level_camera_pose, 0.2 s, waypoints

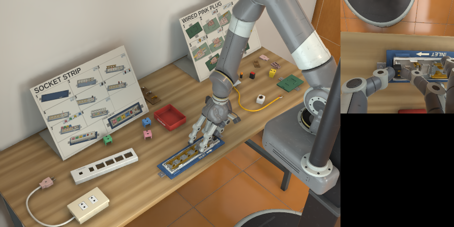R 167 1284 1251, -7 100 -4, -76 -8 -64, 8, tips 0 -17 173, 30 96 176, 0 15 176, -30 95 176. Base. Camera 1318, 0 68 73, 100 0 0
R542821563493600496424492436008t500500500i500500500m500500500r500500500 B500500500

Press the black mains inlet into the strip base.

R542820562494600496424492436000t500529485m500453470r500501500
